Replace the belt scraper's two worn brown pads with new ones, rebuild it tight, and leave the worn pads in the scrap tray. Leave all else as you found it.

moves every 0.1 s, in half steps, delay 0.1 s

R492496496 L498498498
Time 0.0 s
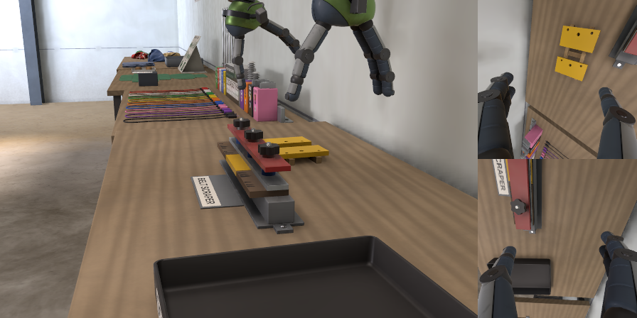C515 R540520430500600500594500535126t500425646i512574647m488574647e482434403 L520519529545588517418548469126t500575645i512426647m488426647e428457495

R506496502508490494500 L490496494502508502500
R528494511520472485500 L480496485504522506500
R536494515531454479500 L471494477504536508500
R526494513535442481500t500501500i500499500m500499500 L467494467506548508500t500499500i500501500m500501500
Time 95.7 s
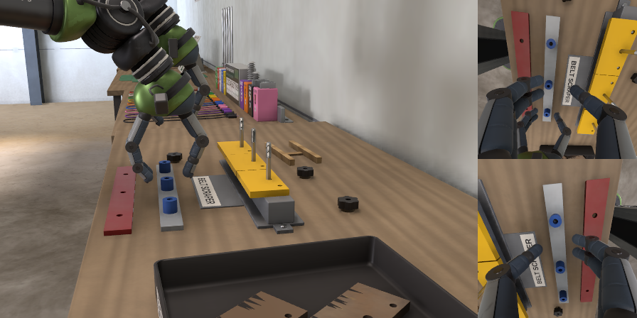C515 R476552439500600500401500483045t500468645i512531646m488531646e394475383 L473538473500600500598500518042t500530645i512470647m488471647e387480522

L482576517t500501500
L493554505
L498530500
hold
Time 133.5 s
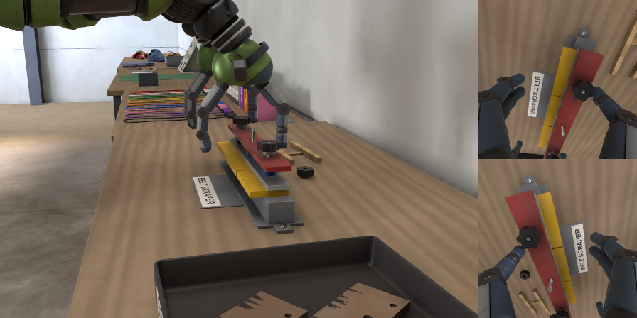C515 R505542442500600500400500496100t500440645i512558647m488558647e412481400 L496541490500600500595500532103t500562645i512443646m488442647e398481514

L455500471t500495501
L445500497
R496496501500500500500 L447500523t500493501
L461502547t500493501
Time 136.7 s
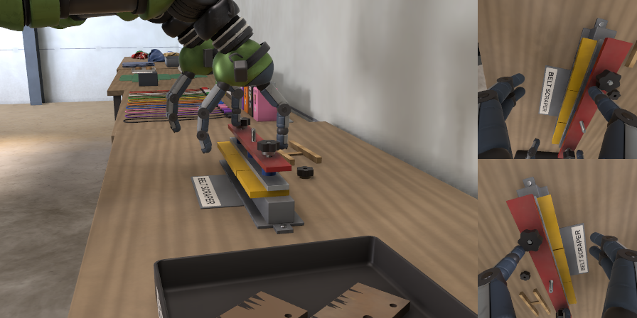C515 R505542441500600500400500496100t500440645i512558647m488558647e412481400 L487541484501600500596500528095t500554646i512443646m488442647e393481516

L529500556t500505499
L549500527t500507499
L556500495t500510499
L548498468t500510499
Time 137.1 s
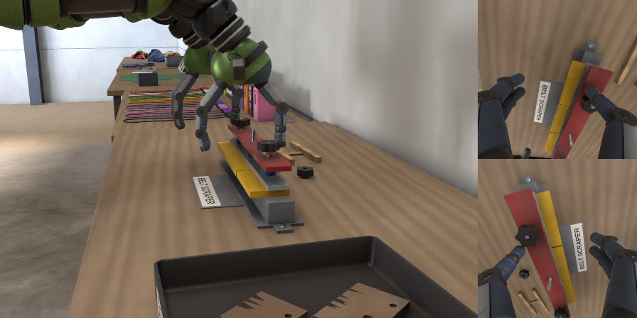C515 R505541443500600500400500496100t500440645i512558647m488558647e412481400 L490542494500600500595500531094t500554646i512443646m488442647e391481516

L533496450t500508499
L505498444
L484498448t500499500
L461498470t500498500
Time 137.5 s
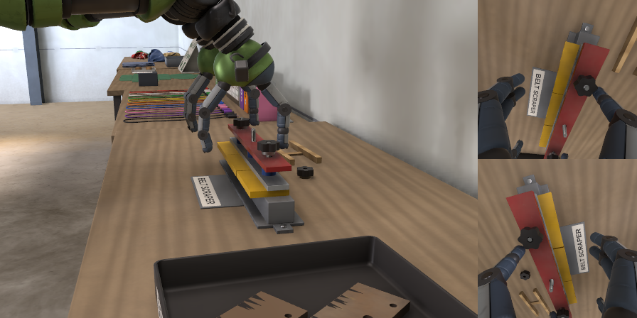C515 R506542442500600500400500496100t500440645i512558647m488558647e412481400 L496542486500600500595500532105t500564645i512443646m488442647e399481513

L448498492t500496501
L451500520t500495501
L460502541t500493501
L477502560t500495501
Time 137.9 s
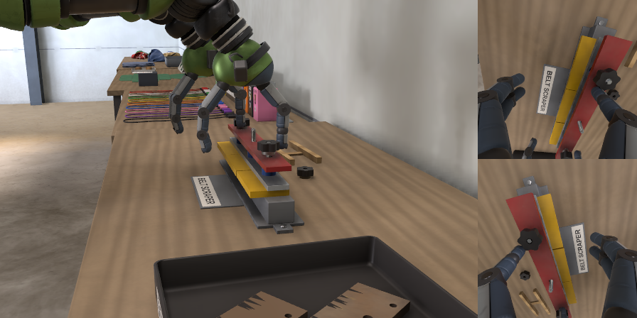C515 R505542442500600500400500496100t500440645i512558647m488558647e412481400 L489542482501600499596500529102t500561645i512443646m488442647e394481515

R497498505 L495504572
L527500554t500505500
L549500531t500508499
L563500500t500508499
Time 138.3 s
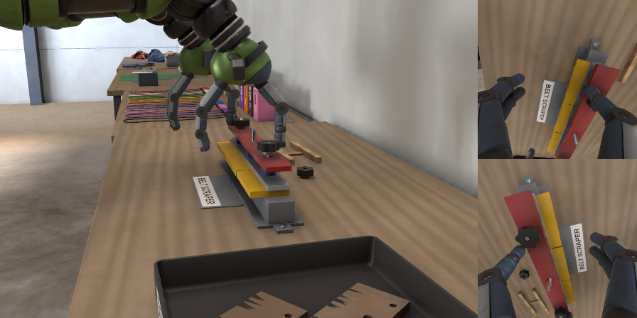C515 R505541443500600500400500496100t500440645i512558647m488558647e412481400 L487542492500600500595500531094t500553647i512443646m488442647e390481516

L568498479t500509498
L549496474t500508498
L526496484
Lt500499500
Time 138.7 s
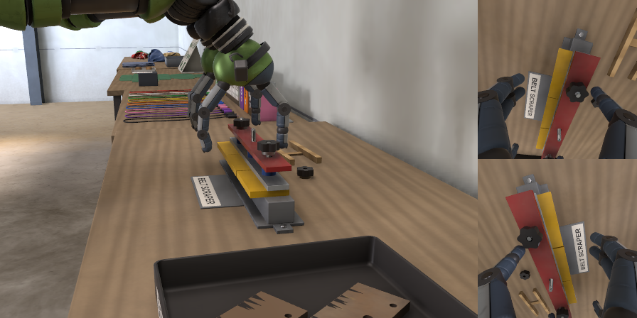C515 R506542442500600500400500496100t500440645i512558647m488558647e412481400 L498543491500600500595500532103t500562645i512443646m488442647e399481513

Lt500497501
hold
hold
Lt500499500
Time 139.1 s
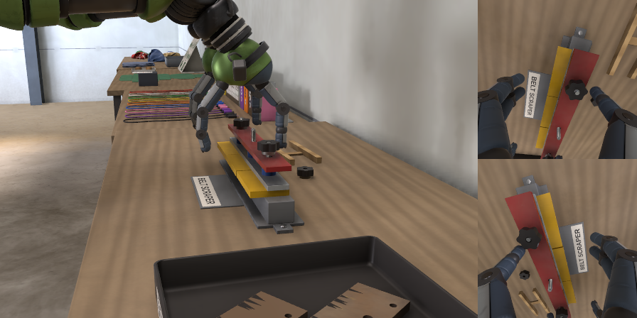C515 R505542442500600500400500496100t500440645i512558647m488558647e412481400 L498542490500600500595500532101t500560645i512443646m488442647e400481513

L494500487
L482500466
L466500453
L453500457
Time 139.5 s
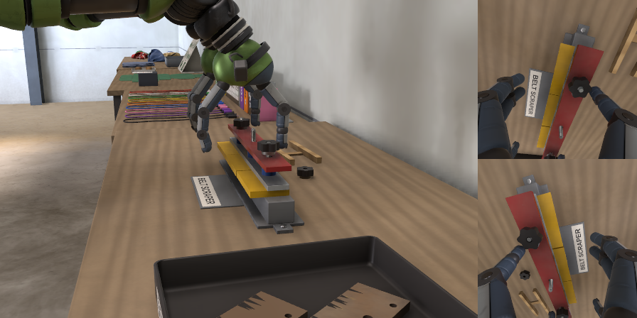C515 R505542442500600500400500496100t500440645i512558647m488558647e412481400 L497542488500600500595500532101t500560645i512443646m488442647e400481513

L446500478
L444500507t500495501
L453500534t500493501
L464502556t500493501
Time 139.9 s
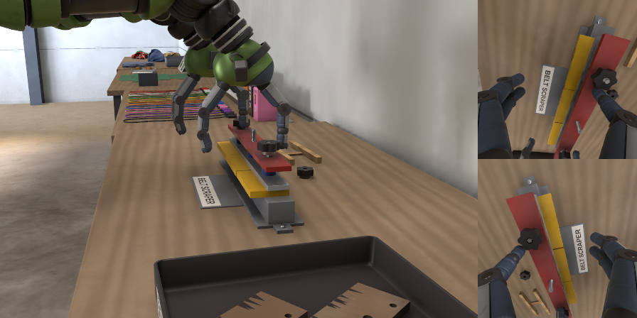C515 R505542442500600500400500496100t500440645i512558647m488558647e412481400 L490542482501600499596500530102t500561645i512443646m488442647e395481515

L489504569
L520504562t500504500
L544500537t500507500
L555500503t500510499
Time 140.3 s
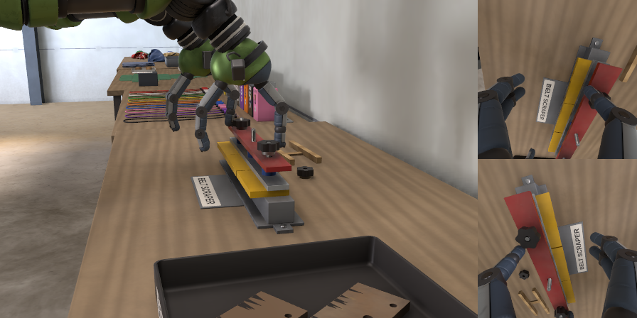C515 R504541442500600500400500496100t500440645i512558647m488558647e412481400 L487543491500600500595500531091t500551646i512443646m488442647e390481516

L551498474t500511499
L537498450t500511498
L518496432t500511498
L490498427t500504499
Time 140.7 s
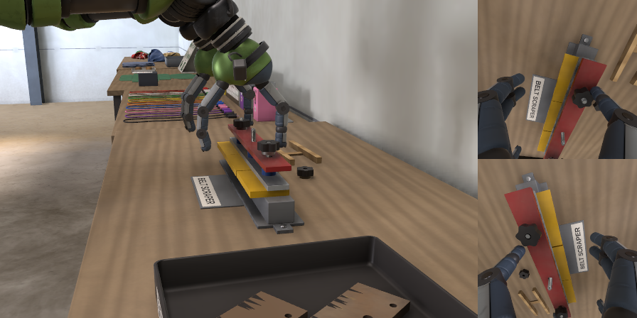C515 R505542443500600500400500496100t500440645i512558647m488558647e412481400 L495543490500600500594500534105t500564645i512443646m488442647e397481514

R497498482 L489498441500496500500t500499500
R494498464 L518498463500478500500t500497500
R490498451 L553498491500462500500t500495501
R485500446t500501500 L573498523500454500500t500495501
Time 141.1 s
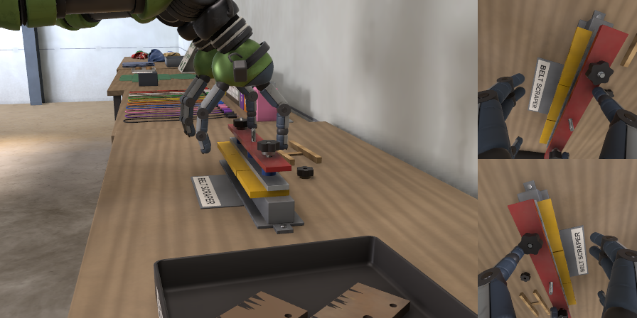C515 R505542439500600500400500496101t500439645i512558647m488558647e411481399 L496543480500600500592500539104t500563644i512443646m488442647e401481512

R473502456 L561498551500452500500
R455502471t500505501 L534498576500452500500
R445500497t500506501 L507498572500442500500t500491500i500509500m500508500
R447500523t500508502 L496498549500428500500t500487500i500513500m500512500
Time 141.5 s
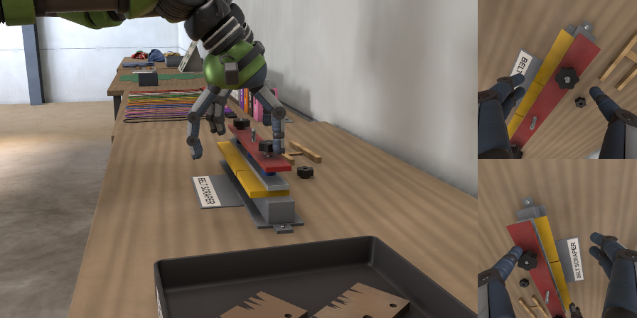C515 R501542432500600500400500496105t500436644i512558647m488558647e405480398 L506543489499600500578501563100t500559645i512443646m488442647e411481508

R463498546t500509502 L493496521502414500500t500488500i500513500m500512500
R488498563t500507501 L497498509502406500500t500488500i500513500m500512500
R516500562t500502500 L501500506502422500500t500488500i500512500m500512500
R538500547t500498500 L503502504500452500500t500488500i500512500m500512500
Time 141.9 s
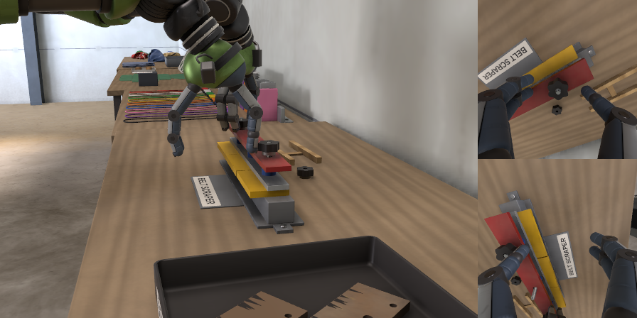C515 R495542438501600500400501498093t500447646i512558647m488558647e402479395 L505542493500600500538500593070t500544645i512458646m488457647e416480507

R550500518t500495500 Lt500488500i500512500m500512500
R549498490t500491499 L500498498t500488500i500512500m500512500
R537498464t500489499 Lt500488500i500512500m500512500
R520500446t500489498 Lt500488500i500511500m500512500
